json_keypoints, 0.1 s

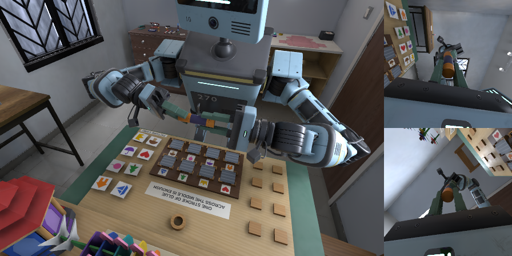R 487 -38 1125, 23 97 -13, -50 1 -87, 25. L 487 23 1125, 0 -100 0, -18 0 98, 24. Base. Camera 880 101 1434, -74 -22 -64, -30 95 2
{"right": {"points": [459.1, -154.0, 1140.3, 497.7, -38.3, 1144.8, 475.4, -38.1, 1105.8]}, "left": {"points": [487.2, 143.1, 1124.8, 482.9, 23.2, 1146.6, 490.7, 23.1, 1103.5]}, "base": [0.0, 0.0, 0.000]}

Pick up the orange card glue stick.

{"right": {"points": [459.9, -164.2, 1140.3, 496.5, -48.5, 1140.9, 478.5, -48.3, 1109.6]}, "left": {"points": [487.3, 143.6, 1125.0, 484.0, 23.7, 1142.6, 490.3, 23.6, 1107.9]}, "base": [-0.2, -0.1, 0.000]}
